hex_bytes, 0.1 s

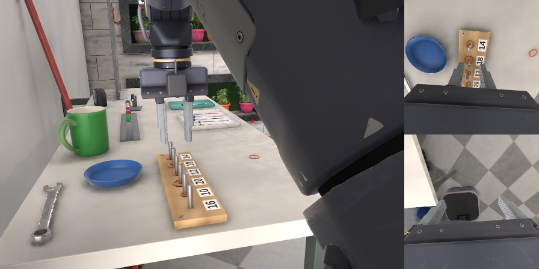R 388 52 533, 0 100 0, 97 0 22, 110. L -51 161 552, 0 100 0, 97 0 23, 32. Camera 1030, -1 28 96, 100 2 0

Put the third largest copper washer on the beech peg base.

8008008008008008000008308FF7FC800800800B54
